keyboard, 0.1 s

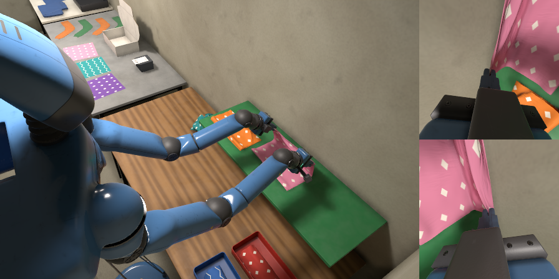R 436 948 795, 68 60 42, 52 -80 31, 3. L 307 921 984, 69 59 42, -50 81 -31, 2. Base. Camera 1348, 1 72 70, 100 -2 0

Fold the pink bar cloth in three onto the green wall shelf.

R> a6 f2 s3 k1 j1 z2 L> a7 f4 s5 j1 x2
